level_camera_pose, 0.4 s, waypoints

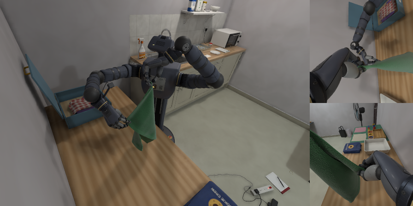R -94 564 539, 63 73 28, 40 1 -92, 0, tips 14 42 124, 22 51 126, 3 50 125, -13 47 121, -27 49 110. L 11 360 599, -15 86 -48, 95 0 -31, 0, tips 16 -44 123, 22 -53 127, 3 -45 125, -13 -47 122, -28 -49 109. Base. Camera 1690, 5 62 78, 100 -9 0
R476641385563573528540501408000t500500500i500500500m500500500r500500500l500500500 L503590400485586452595500469000t500500500i500500500m500500500r500500500l500500500 B500500500

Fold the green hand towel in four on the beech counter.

R470638386561577519529501404000t507543473i496474486m502489493r500501500l500501500 L504591397490587452599503485000t506461475i496530485m502510492
